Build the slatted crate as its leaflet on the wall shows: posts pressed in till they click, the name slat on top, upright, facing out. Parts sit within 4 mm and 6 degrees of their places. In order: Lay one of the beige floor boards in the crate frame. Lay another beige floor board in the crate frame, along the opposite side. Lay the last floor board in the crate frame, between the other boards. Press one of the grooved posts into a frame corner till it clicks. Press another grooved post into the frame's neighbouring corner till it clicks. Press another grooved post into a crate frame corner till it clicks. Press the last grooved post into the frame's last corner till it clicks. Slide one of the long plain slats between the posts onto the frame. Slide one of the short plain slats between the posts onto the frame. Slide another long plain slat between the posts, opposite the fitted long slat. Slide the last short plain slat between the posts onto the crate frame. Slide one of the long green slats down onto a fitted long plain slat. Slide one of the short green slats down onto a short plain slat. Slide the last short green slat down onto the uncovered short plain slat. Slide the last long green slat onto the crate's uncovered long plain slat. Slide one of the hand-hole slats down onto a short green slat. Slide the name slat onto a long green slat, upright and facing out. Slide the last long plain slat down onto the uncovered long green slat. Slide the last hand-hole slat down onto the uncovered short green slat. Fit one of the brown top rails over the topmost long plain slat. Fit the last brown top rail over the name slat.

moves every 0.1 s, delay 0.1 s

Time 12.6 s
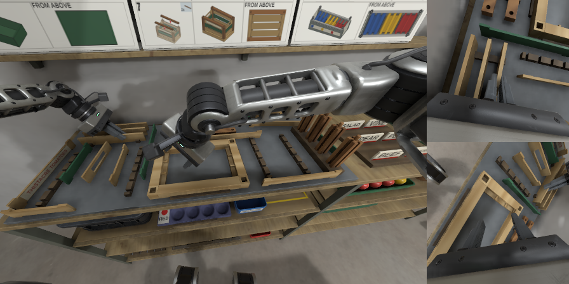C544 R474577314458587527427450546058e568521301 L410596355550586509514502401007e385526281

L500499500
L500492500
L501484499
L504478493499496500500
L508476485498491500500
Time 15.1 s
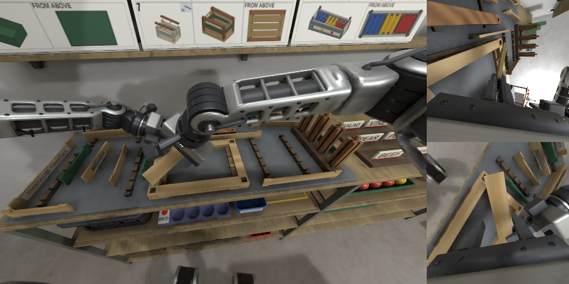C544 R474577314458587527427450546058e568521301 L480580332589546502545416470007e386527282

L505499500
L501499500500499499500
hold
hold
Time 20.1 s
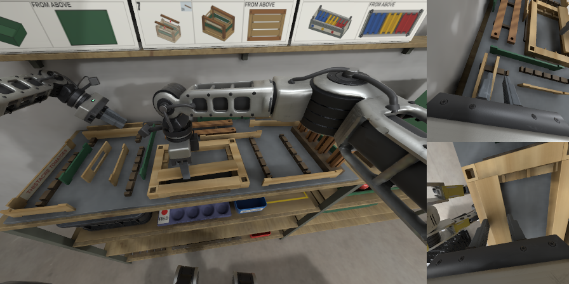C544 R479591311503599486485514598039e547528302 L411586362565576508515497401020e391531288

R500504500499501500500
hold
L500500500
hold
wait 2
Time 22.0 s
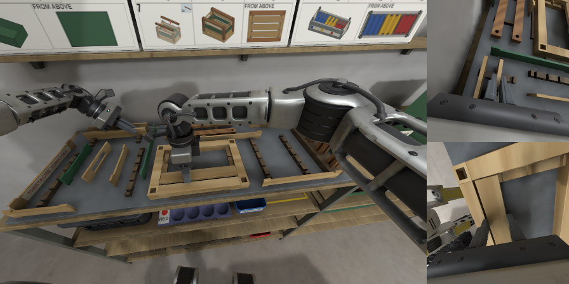C544 R479597312502599484488516598039e547532302 L418596364565575509513500401007e393535291

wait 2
R500500501500500500510 L500492500
R500499501500500500507 L501484499
R500492500 L506480499497497500500
R500485500501499500500 L512480498492494500500
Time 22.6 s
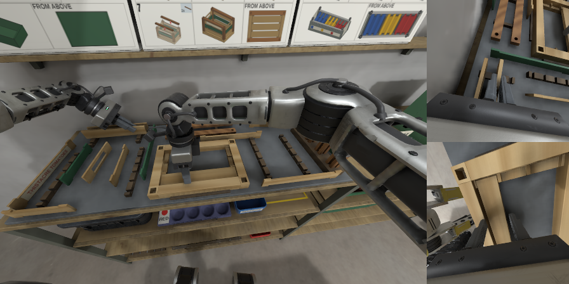C544 R479597312502599484488516598048e547532302 L418593364565575509513500401007e392534290

R500482502503496501500 L519482497489492499500
R499482505506492501500 L525485497487490498500
R499485507509489502500 L528488497487489497500
R498488508510487503500 L530490496487488497500
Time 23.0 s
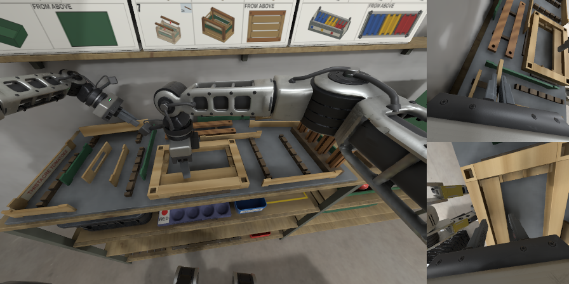C544 R479589313502599489481511598046e547527302 L426585363566575505525485405007e392529289

R498490510510486503500 L532493494487488496500
R498491510510485503505 L533495494488489495500e501494500
R497491510510485504500 L533497495488488494500e502495502
R497490510510486505504 L534497495488488493500
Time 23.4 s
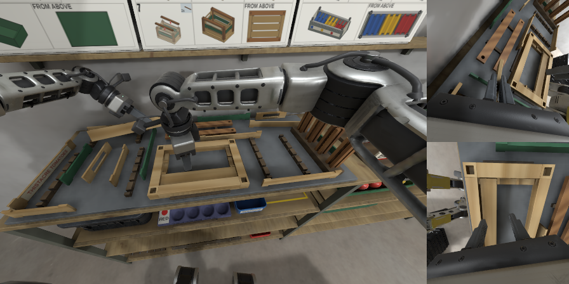C544 R478584317498600505460494592051e550523302 L440581361569572503540465415007e392526290

R497490511510486506500 L534498494488489492500
R497490510510486507503 L533499494489489492500
R496491510509486507500 L533500495490488492500
R495491510508486507500 L533500495490488491500
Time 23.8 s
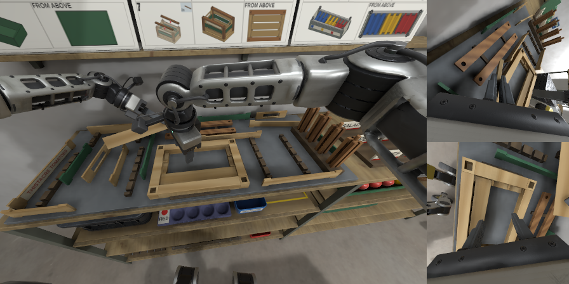C544 R477580322486597519443477579058e555521302 L455580358577564503549446432007e393526290

R495492509508485507500 L532500495490488490500
R495493508508485508500 L531499496490489490500
R495494507507487509500 L530499496491489490500e502503501
R495497507506488508500 L528500496491489490500
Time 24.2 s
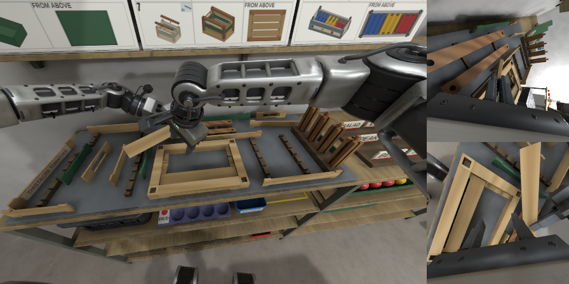C544 R474576326470592526430461560058e562522302 L470580357584553509550429451007e393529290

R494502507504491506500 L526499497492489490500
R494505505502494504500 L523499497493489490500
R497504503 L516499498495492492500
L510499499497495495500
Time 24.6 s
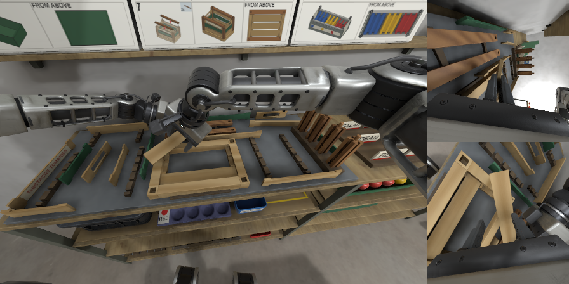C544 R472576328458587527427450547058e566525301 L482580355589542518545417469007e393532291

L505500500498498497500
hold
L500500500500500500500
hold
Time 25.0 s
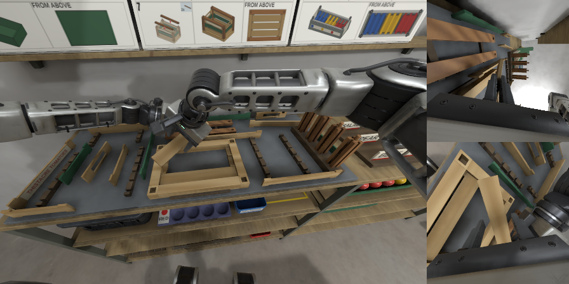C544 R472577329458587527427450547058e566526301 L484580355590537521542413474007e393534291

hold
R498504500501500500500
R497507501
R496508502
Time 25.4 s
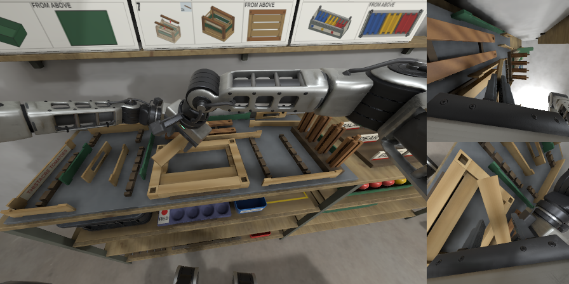C544 R471577329458586527427450546058e566526301 L485580355590538521542413473007e393534291

R496508502
R498505501
hold
hold
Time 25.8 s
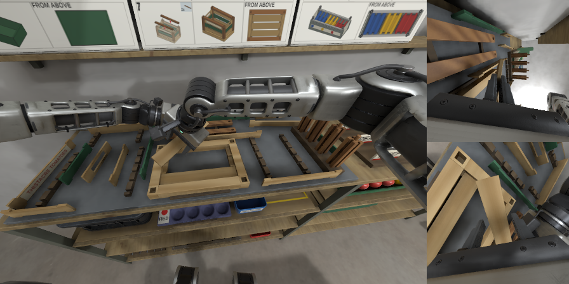C544 R470580329458586527427450546058e564528302 L485580355590538521542413473007e393534291

R500500500500500500460
R500500500500500500460
R500500500500500500460
R500500500500500500490
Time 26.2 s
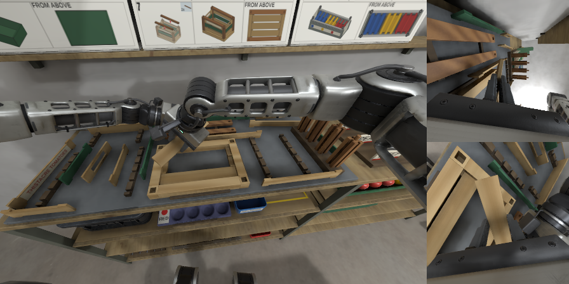C544 R470580329458586527427450546039e564528302 L484580355590538521542413473007e393534291

R500500500500500500490
R500500500500500500490
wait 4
L500500500500500500519
hold
hold
hold
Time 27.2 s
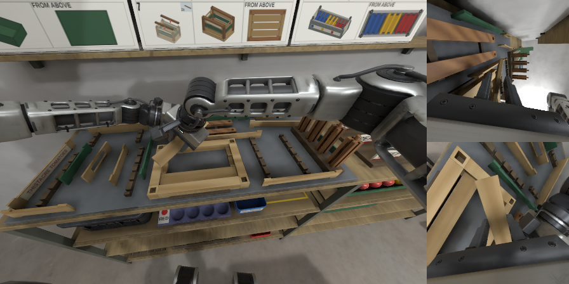C544 R470580329458586527427450546039e564528302 L485580355590538521542413473026e393534291

L496498499
L489495497
L481492495
L475491494500500501500
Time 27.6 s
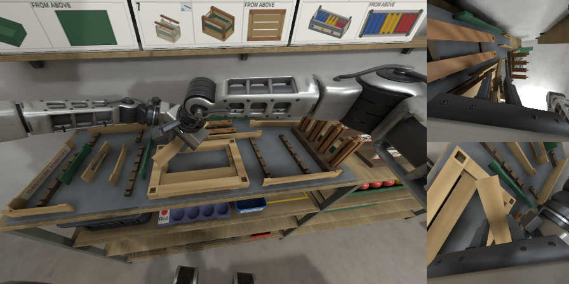C544 R470580329458586527427450546039e564528302 L482579354590538521542413473026e392533289

R500500500500501500500 L472491492499500505500
R501501501499504499500 L471494490497500511500
R502502502498508497500 L471496488496500515500
R504504504497513495500 L470498487496500517500
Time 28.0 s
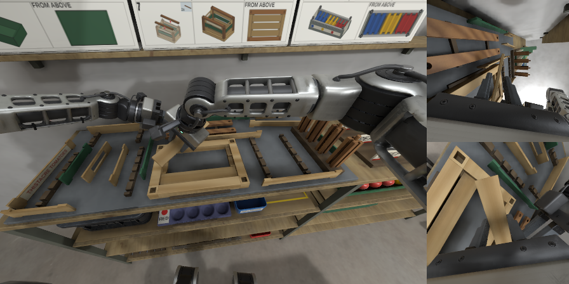C544 R470581330459587528428450549039e564527302 L470575351587546520549417475026e386527282

R504505504496516495500 L469499485496500518500
R504506504495517495500 L468499484496501518500e492488485
R505506504495517495500 L468498484496501519500e491495484
R505506504495517495500 L466498484496500519500e491498484
